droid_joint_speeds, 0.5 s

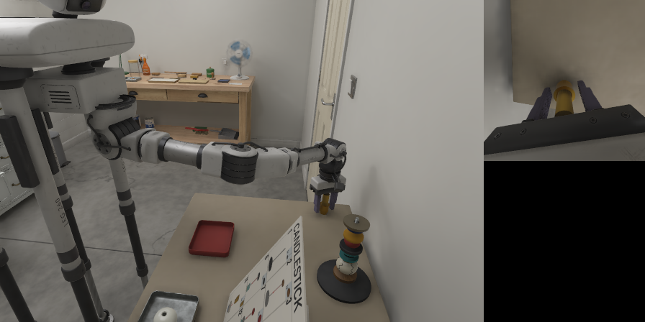R joints 15 86 -96 61 89 -83 -70, 869 174 25, 0 -1 -100, -90 -44 0, 51. Torso joints 663. Base. Camera 692 -688 617, -12 89 -44, 99 14 0

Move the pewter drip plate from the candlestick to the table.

[0.01, 0.06, 0.05, 0.03, 0.02, -0.07, 0.01, 0.54, 0.000, 0.000, 0.000, 0.000]
